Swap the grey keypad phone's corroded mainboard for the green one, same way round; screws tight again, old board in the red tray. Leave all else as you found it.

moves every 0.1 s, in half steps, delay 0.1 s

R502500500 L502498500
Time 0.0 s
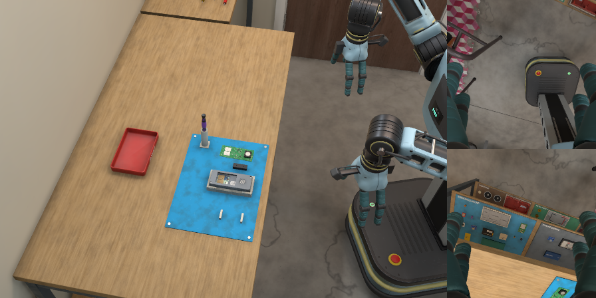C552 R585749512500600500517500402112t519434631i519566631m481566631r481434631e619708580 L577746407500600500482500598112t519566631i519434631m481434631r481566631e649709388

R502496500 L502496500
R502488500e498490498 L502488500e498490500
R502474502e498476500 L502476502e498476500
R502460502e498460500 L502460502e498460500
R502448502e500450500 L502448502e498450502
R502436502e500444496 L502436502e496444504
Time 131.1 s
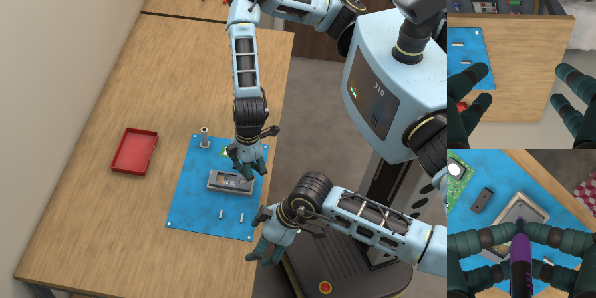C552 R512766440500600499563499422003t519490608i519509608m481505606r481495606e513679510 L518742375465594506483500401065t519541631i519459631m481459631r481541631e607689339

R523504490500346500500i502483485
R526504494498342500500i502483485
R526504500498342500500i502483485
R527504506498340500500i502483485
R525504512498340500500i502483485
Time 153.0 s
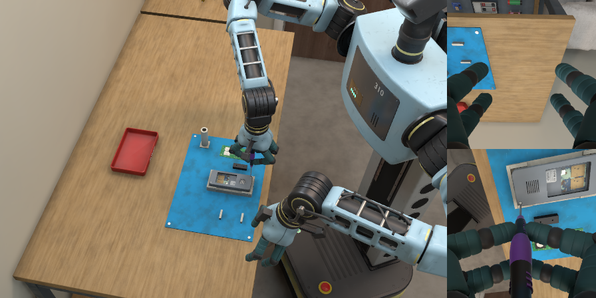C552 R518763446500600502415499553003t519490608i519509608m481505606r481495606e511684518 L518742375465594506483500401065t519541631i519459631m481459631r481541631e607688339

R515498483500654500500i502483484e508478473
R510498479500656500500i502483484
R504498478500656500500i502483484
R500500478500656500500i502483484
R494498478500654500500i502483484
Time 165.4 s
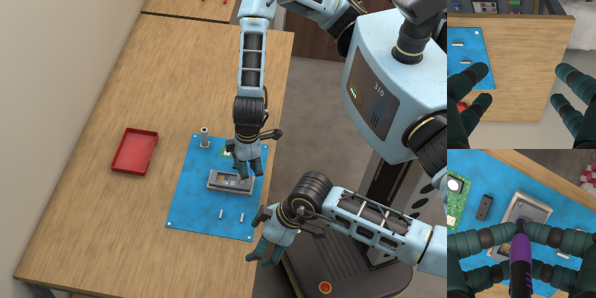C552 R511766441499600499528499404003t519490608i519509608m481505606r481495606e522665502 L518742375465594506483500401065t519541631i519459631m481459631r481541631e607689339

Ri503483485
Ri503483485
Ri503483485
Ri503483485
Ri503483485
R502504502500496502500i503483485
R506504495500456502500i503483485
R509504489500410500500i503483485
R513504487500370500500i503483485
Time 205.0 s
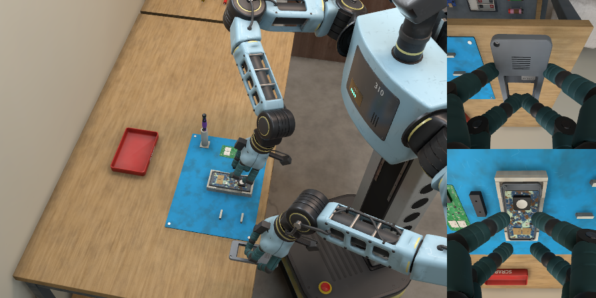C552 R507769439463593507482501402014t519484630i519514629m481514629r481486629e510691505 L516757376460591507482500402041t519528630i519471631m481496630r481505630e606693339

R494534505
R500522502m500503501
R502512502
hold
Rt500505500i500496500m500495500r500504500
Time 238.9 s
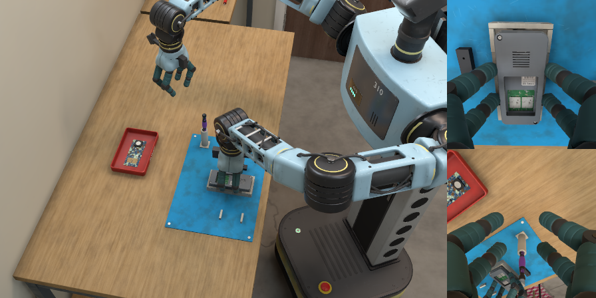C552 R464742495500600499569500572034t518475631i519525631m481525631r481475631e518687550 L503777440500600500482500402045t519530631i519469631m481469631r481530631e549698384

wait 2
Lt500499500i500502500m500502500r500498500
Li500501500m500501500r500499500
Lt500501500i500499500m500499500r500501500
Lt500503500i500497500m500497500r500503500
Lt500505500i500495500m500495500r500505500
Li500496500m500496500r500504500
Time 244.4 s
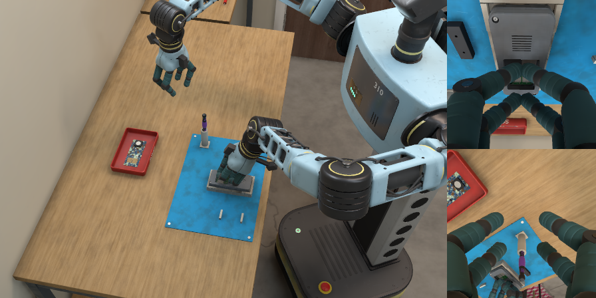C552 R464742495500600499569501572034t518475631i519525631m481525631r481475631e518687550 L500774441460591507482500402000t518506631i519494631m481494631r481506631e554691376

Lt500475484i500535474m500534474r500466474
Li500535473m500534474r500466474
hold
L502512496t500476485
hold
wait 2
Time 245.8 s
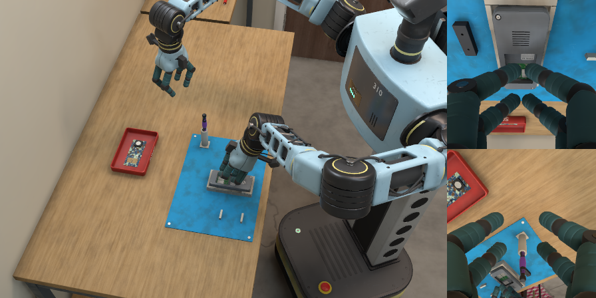C552 R463742495500600500569500572034t518475631i519525631m481525631r481475631e518687550 L503769440464593506483500402028t519523631i519479631m481479631r481521631e556687374

L539482492497500486500t500510500
hold
hold
hold
hold
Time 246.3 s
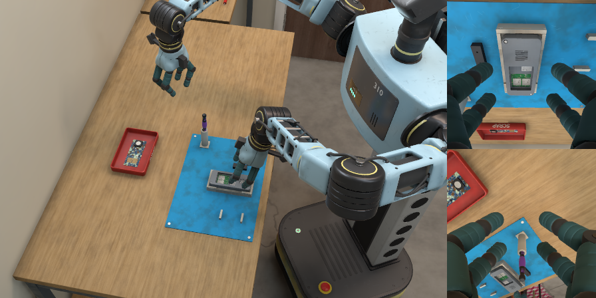C552 R464742495500600499569500572034t518475631i519525631m481525631r481475631e518687550 L509766439470595505483500402058t519537631i519464631m481463631r481536631e557685373

hold
Rt500494502i500506502m500506502r500494502
Rt500481503i500519503m500519503r500480503
Rt500470502i500531502m500532502r500468502
Rt500470499i500533499m500535499r500466499
Rt500477497i500525497m500525497r500475497
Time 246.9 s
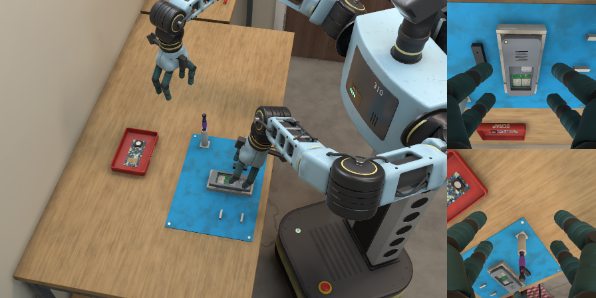C552 R464742495500600499569500572089t518446634i519552634m481552634r481448634e518687550 L509766439471595505483500402058t519537631i519464631m481463631r481536631e557685373

hold
hold
hold
Rt501505499i500495499m500495499r500505499 L503470492
Rt501512500i500488500m500489500r500512500 L504444478
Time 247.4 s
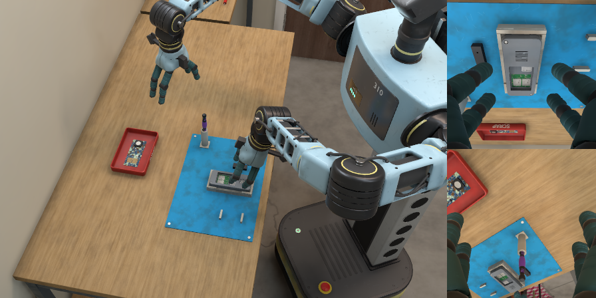C552 R464742495500600499569500572112t518436632i519564631m481564631r481435632e518687550 L509765439471595505483500402058t519537631i519464631m481463631r481536631e557685373

Ri500488500m500489500 L509430439e548468448
Rt500511500i500489500m500489500r500511500 L515438398500500502500e571474419
Rt500510499i500489499m500489499r500510499 L518448368e592486401
Rt500510498i500489496m500489498r500510499 L521454352500500504500e605500396
Rt500511490i500488490m500489491r500510493 L521458348e614512402
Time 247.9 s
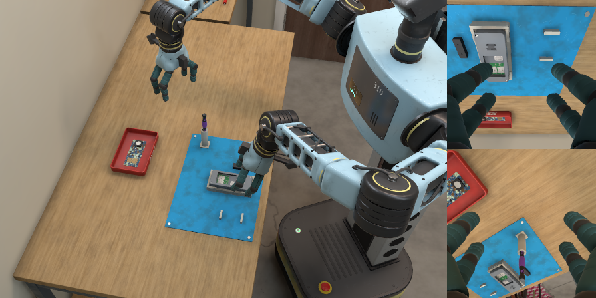C552 R464742495500600499569500572076t519454631i519546630m481547631r481453631e518687550 L511753420469595506482500402058t519537631i519464631m481463631r481536631e572681357

Rt500515483i500482482m500485484r500513486 L521458348500500504500e619516413
Rt500515483i500485484m500485483r500516482 L521460348e618522427
Rt498511488i500489488m500488487r500513486 L521460350500500502500e615528440
Rt499504495i500496495m500492491r500510489 L521460352500500502500e608532452
Rt500503497i500498497m500497496r500503496 L520462362500500502500e593530466
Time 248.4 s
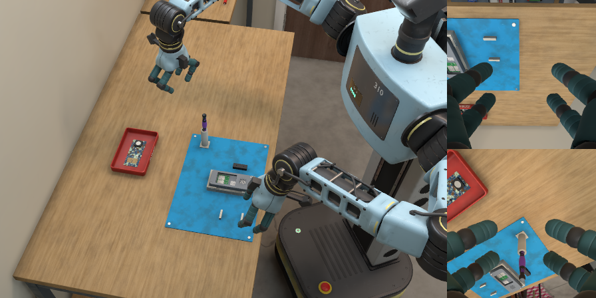C552 R464742495500600499569500572038t518473611i519527612m481527612r481472613e518687550 L515745390466594507482501402058t519537631i519464631m481463631r481536631e596685342

Ri500498497m500498497r500502497 L516470386498500502500
Rt500502499i500497499m500498499r500502499 L513478417
Rt500506497i500491496m500491496r500510496 L508488451
Rt500502499i500497499m500497499r500503499
Rt500499500i500501500m500501500r500499500
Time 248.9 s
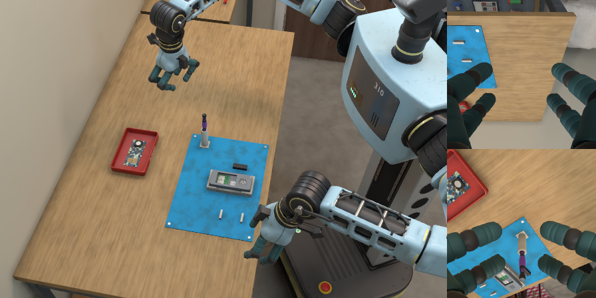C552 R464742495500600500569500572026t518478608i519521608m481521608r481479609e518687549 L517741374465594507481500402058t519537631i519464631m481463631r481536631e606689339

Ri500504501
Rm500503501
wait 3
L502498502
L502498504
hold
hold
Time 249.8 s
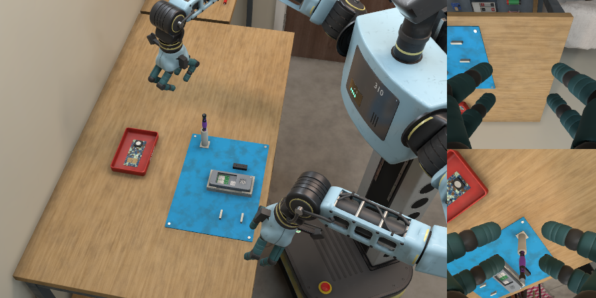C552 R464742495500600500569500572033t518476609i519524609m481524609r481476609e518687549 L517740374466594506482500402058t519537631i519464631m481463631r481536631e606689339

hold
R515518489502500502500t500504500i500496500m500496500r500504500
R528540477507500505500t500504498i500494497m500494497r500505497
R545568460509500507500t500503500i500497500m500497500r500503500 L502500500
R554584449511500511500t500504498i500493497m500494497r500507497
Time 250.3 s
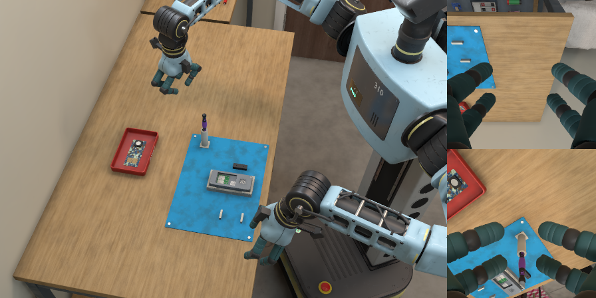C552 R467747492498600502569500572025t518479608i519520608m481520608r481479608e518688549 L517740374466594506482500402058t519537631i519464631m481463631r481536631e606689339

R561590442511500509500t500499501i500500501m500501501r500500501
R563586442509500509500t500500501m500501501
R565576442e483508467
R563564444t500501501i500501501m500500501r500500501
R554548451t500503499i500495498m500495498r500506498
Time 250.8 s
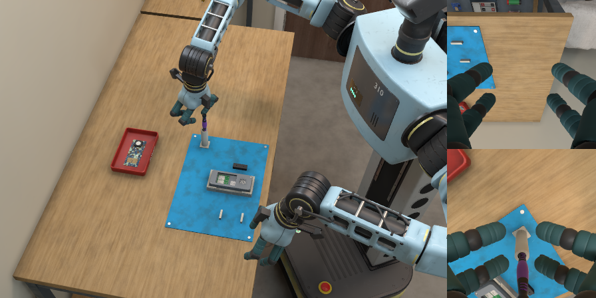C552 R479764480492599508569500572024t518480609i519520609m481520609r481480609e514690543 L517741374466594506482500402058t519537631i519464631m481463631r481536631e606689339

R545534460t500503500i500498500m500497500r500503500
R537522467t500505498i500493497m500494497r500506497
R532512473t500501500i500500501m500500501r500501500
R521506484r500498501
R511502493t500498501r500497502
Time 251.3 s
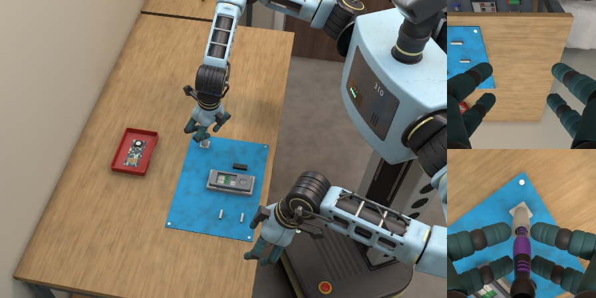C552 R486769473492599508569500572016t518484608i519516608m481516608r481484608e512691539 L517741374466594506482500402058t519537631i519464631m481463631r481536631e606689339

hold
hold
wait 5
Rt500505500i500495500m500495500r500505500
hold
Rt500505500i500495500m500495500r500505500
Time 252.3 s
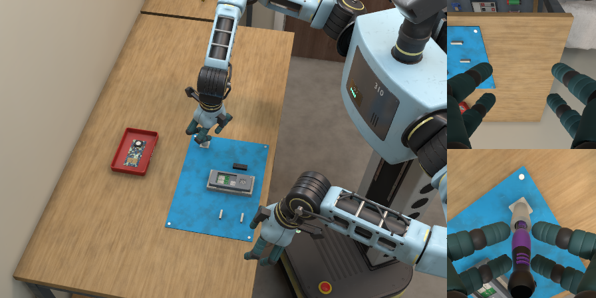C552 R486769473492599508569500572012t518486609i519514609m481514609r481485609e512691539 L517741374466594506482500402058t519537631i519464631m481463631r481536631e606689339

Rt500505500i500495500m500495500r500505500
Rt501500500i500499500m500495500r500505500
Rt500499500i500501500m500495500r500505500
Rm500495500r500505499
Rt500501500i500499499m500497500r500503500
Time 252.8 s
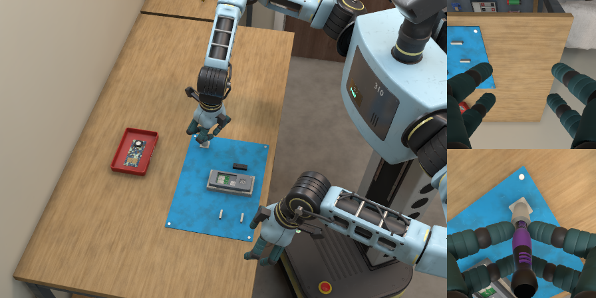C552 R486769473492599508569500572010t519487609i519513610m481507609r481492609e512691539 L517741374466594506482500402058t519537631i519464631m481463631r481536631e606689339

Rt500503499i500496498m500499499r500501499
hold
Ri500496498m500499498r500502498
Rt500502499
hold
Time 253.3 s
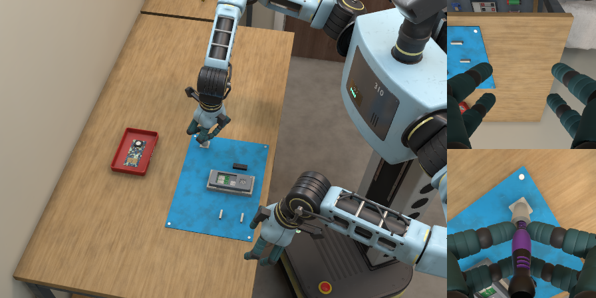C552 R486769473492599508569500572007t519488609i519511609m481507608r481493608e512691539 L517741374466594506482500402058t519537631i519464631m481463631r481536631e606689339

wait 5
Rt500501500i500499500m500499500r500501500
Rt499500500i500500501m500499500r500499500
Rt500498500i500502500m500502500r500498500
Rt500495500i500504500m500505500r500496500
Rt500493500i500507499m500510500r500491500
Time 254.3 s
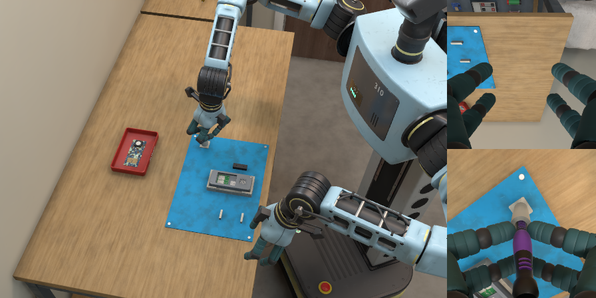C552 R486769473492599508569500572011t518486609i519513610m481508608r481491609e512691539 L517741374466594506482500402058t519537631i519464631m481463631r481536631e606689339

hold
Rt500499499i500502499r500494500
hold
Rt500501500r500498500
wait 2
R500500500501500508500
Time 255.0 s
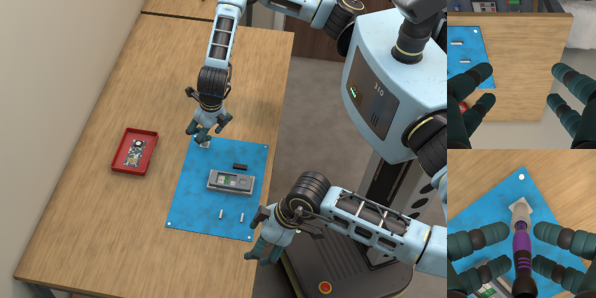C552 R486769473492599508569500572019t518482609i519518609m481517609r481482609e512691539 L517741374466594506482500402058t519537631i519464631m481463631r481536631e606689339

R502500500499498512500
R502500500499498512500
hold
hold
hold
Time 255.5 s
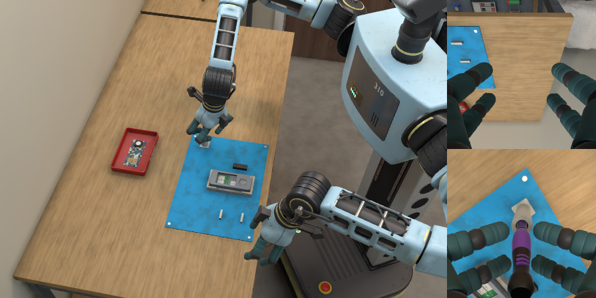C552 R486769473486599507569504572019t518482609i519518609m481517609r481482609e513691539 L517741374466594506482500402058t519537631i519464631m481463631r481536631e606689339

hold
R504498500495500494500
R506498497493500489500
hold
R502498500495500492500
hold
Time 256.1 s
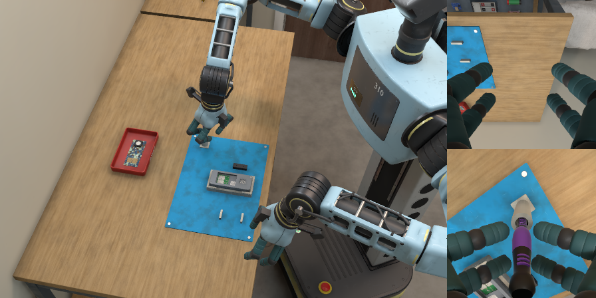C552 R487769472491600505569503572019t518482609i519518609m481517609r481482609e513691540 L517741374466594506482500402058t519537631i519464631m481463631r481536631e606689339

hold
hold
hold
R504498502
hold
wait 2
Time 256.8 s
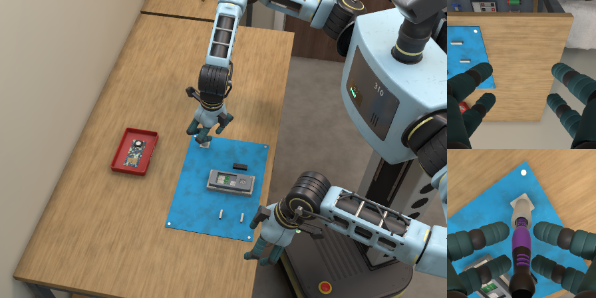C552 R487769472492600504569503572019t518482609i519518609m481517609r481482609e513691540 L517741374466594506482500402058t519537631i519464631m481463631r481536631e606689339

hold
Rt500505499i500495500m500496500r500505500
Rt500505499
Rt500505500m500496500r500505500
Rt500505500i500495500m500496500r500505500
Rt500499500i500501500m500496500r500505500
Ri500501500m500496501r500505500
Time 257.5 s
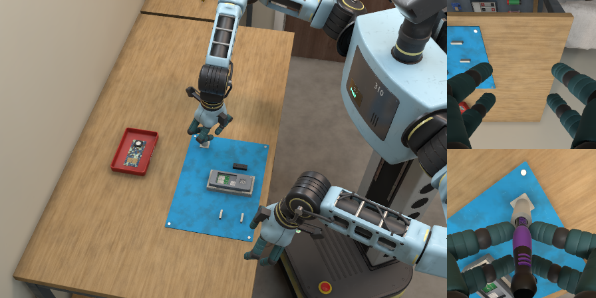C552 R487769472492600504569503572009t518488609i519513609m481512608r481489609e513691540 L517741374466594506482500402058t519537631i519464631m481463631r481536631e606689339

Rm500496501r500505501
Rm500495500r500505500
Rm500495500
Rt500502499i500497498m500498498r500502498
Rt500505500i500495499m500497499r500502499
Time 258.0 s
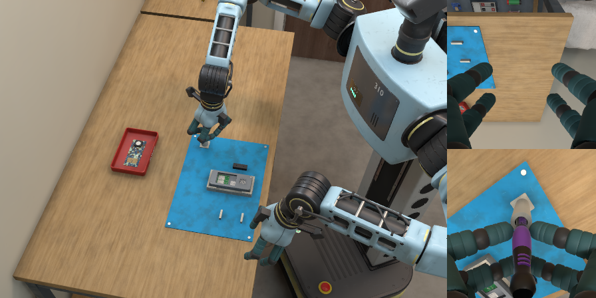C552 R487769472492600504569503572012t518486609i519514609m481507610r481494610e513691540 L517741374466594506482500402058t519537631i519464631m481463631r481536631e606689339

Ri500495500
Rt500500499i500499499m500497498r500502498
Ri500498498r500503498
hold
Rt500502499i500497498m500496498r500505498
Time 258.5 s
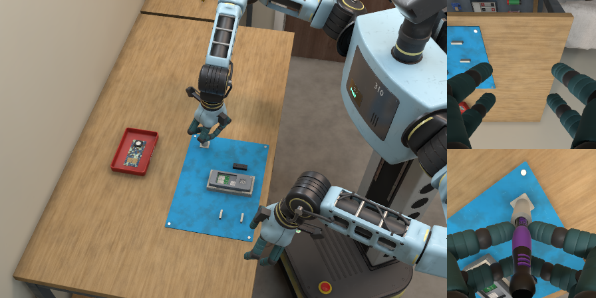C552 R487769472492600504569503572009t518487608i519512609m481506609r481494609e513691540 L517741374466594506482500402058t519537631i519464631m481463631r481536631e606689339

hold
Ri500498499
hold
hold
R498480502495500492500t500501500r500503498
R496458504491500487500
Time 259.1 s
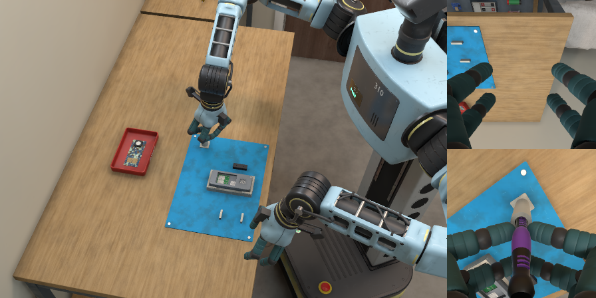C552 R487769472493600504569502572008t518488608i519512609m481507610r481495610e513691541 L517741374466594506482500402058t519537631i519464631m481463631r481536631e606689339

R496430504491502485500
R500412502493500491500i500499500m500497498
R505402488497490494500
R511406465500474498500e500462474
R521438426500448498500e487472439
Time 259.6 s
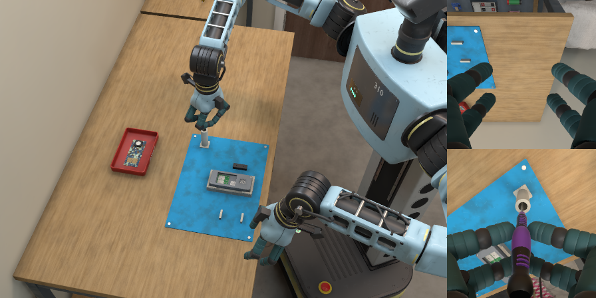C552 R487752471499600499566501575009t518488609i519512609m481507610r481494610e515687542 L517740374466594506482500402058t519537631i519464631m481463631r481536631e606689339

R530480391500426500500e476486408
R535524372500412500500e470508386
R535550370500410500500
R532558387498420500500
R526556409498436500500
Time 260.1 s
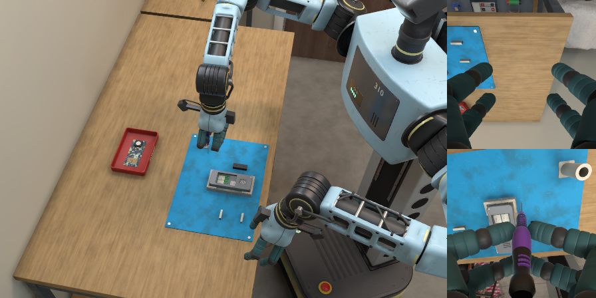C552 R493755448501600501517499599009t518488609i519513609m481507610r481494610e510688522 L517741374466594506482500402058t519537631i519464631m481463631r481536631e606689339

R517548442496458500500
R509542471
R505534491
R502526500
hold
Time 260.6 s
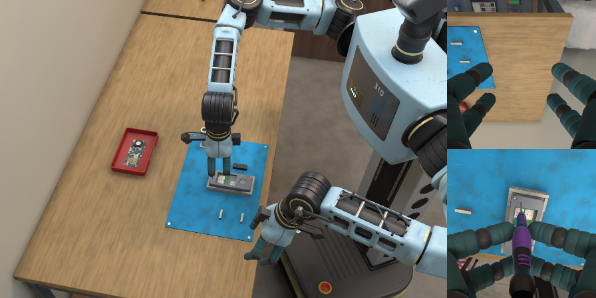C552 R495763440501600499499501600008t518488609i519512609m481507610r481494610e509692514 L517741374466594506482500402058t519537631i519464631m481463631r481536631e606689339

hold
Ri500499499
hold
hold
hold
hold
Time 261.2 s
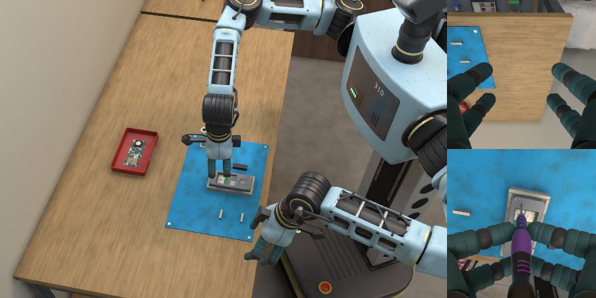C552 R495764440500600499499501600007t518488608i519512609m481507610r481494610e509693515 L517741374466594506482500402058t519537631i519464631m481463631r481536631e606689339

hold
hold
hold
hold
R502504502
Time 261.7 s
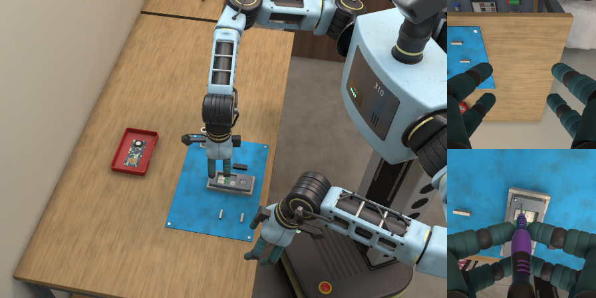C552 R495764440500600499499501600007t518488608i519512608m481507610r481494610e509693515 L517741374466594506482500402058t519537631i519464631m481463631r481536631e606689339

R502506502
R502510502
R502510502
hold
hold
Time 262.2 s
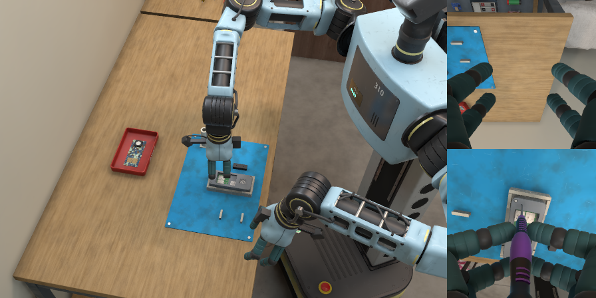C552 R495765440500600499499501600007t518488608i519512608m481507610r481494610e509693514 L517741374466594506482500402058t519537631i519464631m481463631r481536631e606689339

hold
hold
R500502504
hold
Rt500503498i500495498m500492495r500507495
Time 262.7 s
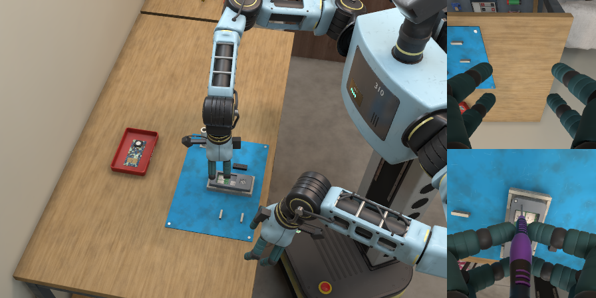C552 R495765440500600499499501600007t518488608i519512608m481507610r481494610e509693514 L517741374466594506482500402058t519537631i519464631m481463631r481536631e606689339

Rt500507495i500489493m500486489r500513489
Rt500511491i500484486m500481482r500518482
Ri500484487r500518482
Rr500518482
R502500502
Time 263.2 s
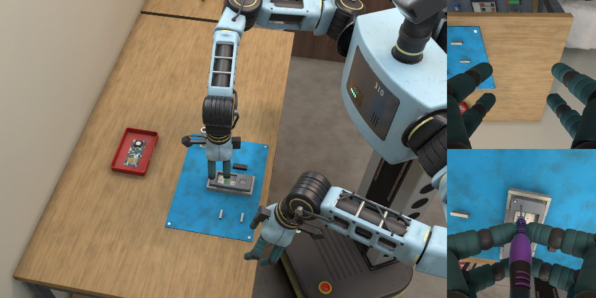C552 R495766440500600499499501600003t518490607i519509607m481505609r481495609e509693514 L517741374466594506482500402058t519537631i519464631m481463631r481536631e606689339

hold
hold
R502496500
R500486500
R499482494
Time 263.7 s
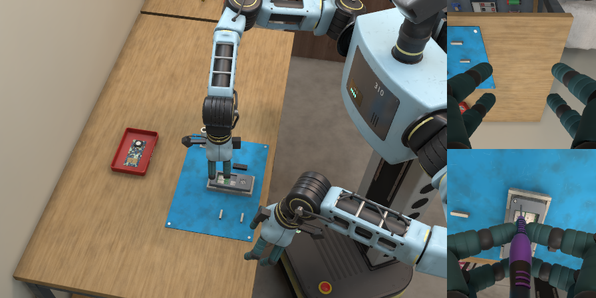C552 R495765440500600499499501600003t518490607i519509607m481505609r481495609e509693514 L517741374466594506482500402058t519537631i519464631m481463631r481536631e606689339

R497482488
R497488486
hold
hold
hold
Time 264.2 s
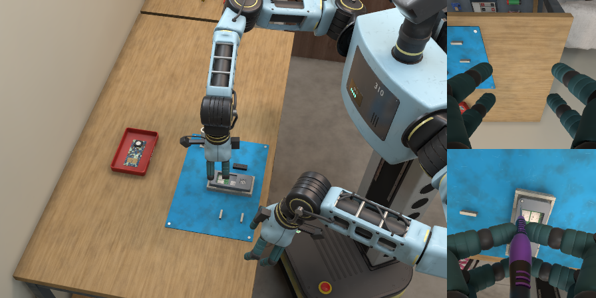C552 R494763438501600499499501600003t518490607i519509607m481505609r481495609e509693512 L517741374466594506482500402058t519537631i519464631m481463631r481536631e606689339

hold
R498498502500484500500
R496498504500466500500
R492500505500440500500
R490500505500418500500
R488500505500394502500
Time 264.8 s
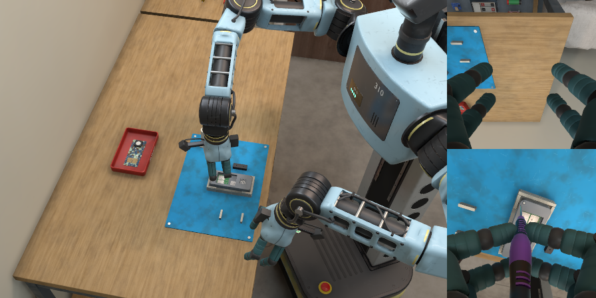C552 R493763438501600500472501596003t518490607i519509607m481505609r481495609e509694512 L517741374466594506482500402058t519537631i519464631m481463631r481536631e606689339

R486500505500378502500
R485498507500368500500e500506500
R485500507500364500500
R485500507500362500500
R485500507498362500500
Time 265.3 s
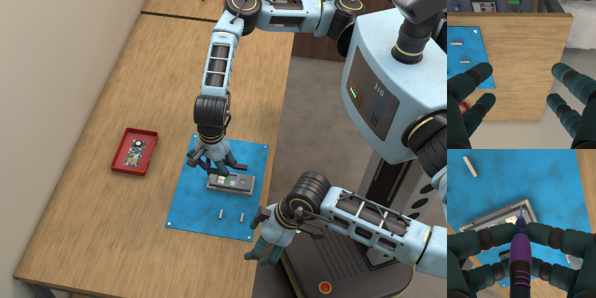C552 R490763439500600501408500539003t518490607i519509607m481505609r481495609e509695512 L517741374466594506482500402058t519537631i519464631m481463631r481536631e606689339

R485500507498362500500
R485498507498362500500
R485498507500366500500
R485500507500370500500
R486500505500388500500
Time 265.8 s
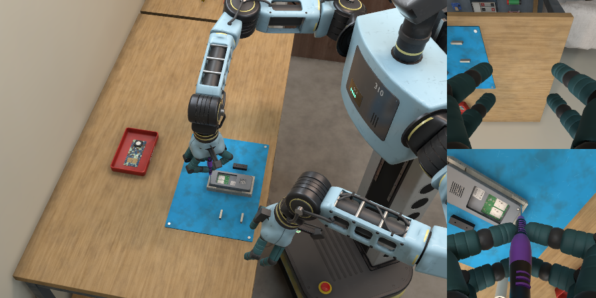C552 R486763440500600500414500448003t518490607i519509607m481505609r481495609e508698513 L517741374466594506482500402058t519537631i519464631m481463631r481536631e606689339

R490500505500406500500
R494498505500432500500
R496498504500454500500e502494498
hold
R500500502500488500500
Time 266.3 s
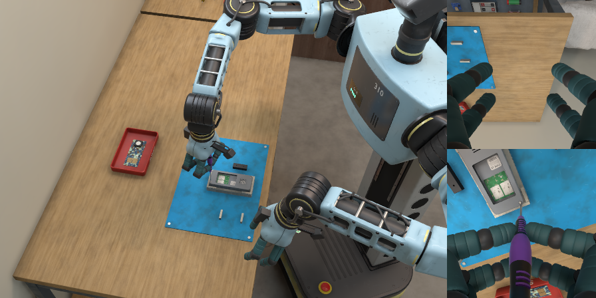C552 R485763440500600500448500415003t518490607i519509607m481505609r481495609e508698513 L517741374466594506482500402058t519537631i519464631m481463631r481536631e606689339

hold
hold
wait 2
R502502502
R504504502
R504506502
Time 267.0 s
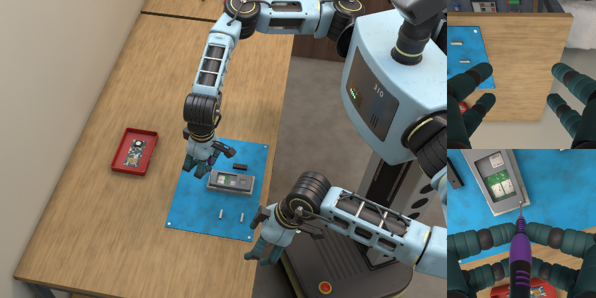C552 R485763440500600501450501413003t518490607i519509607m481505609r481495609e508698513 L517741374466594506482500402058t519537631i519464631m481463631r481536631e606689339

R504508504
R502508504
hold
R500506502
R502506502
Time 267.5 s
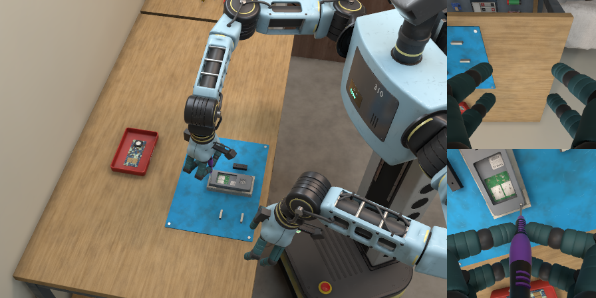C552 R485765440500600501450501414003t518490607i519509607m481505609r481495609e508699513 L517741374466594506482500402058t519537631i519464631m481463631r481536631e606689339

R502506502
hold
hold
hold
R507504507500548502500
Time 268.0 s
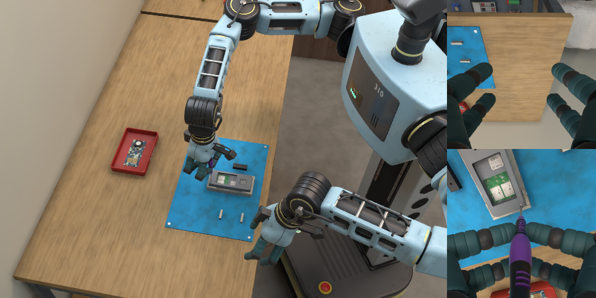C552 R485766440500600500450500414003t518490607i519509607m481505609r481495609e508699513 L517741374466594506482500402058t519537631i519464631m481463631r481536631e606689339

R511504513500598502500
R518504517500638502500
R522504516500652500500
R525504512500658500500
R525504506500658500500
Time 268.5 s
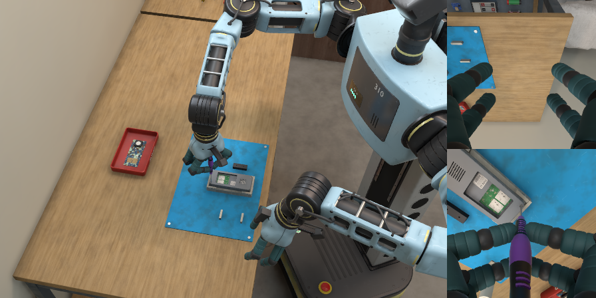C552 R488766442500600500405500468003t518490607i519509607m481505609r481495609e508698515 L517741374465594506482500402058t519537631i519464631m481463631r481536631e606689339

R526504500500660500500
R526504494500658500500e501486492
R523504490500660500500
R519504486500658500500
R515504483500660498500
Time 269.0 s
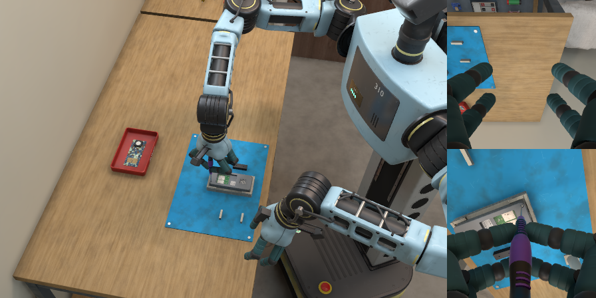C552 R492766441499600500428500569003t518490607i519509607m481505609r481495609e508695515 L517740374465594506482500402058t519537631i519464631m481463631r481536631e606689339

R510504481500660498500
R506504479500660498500
R500504478500658500500
R494504478500658500500e505490469
R490504481500658500500
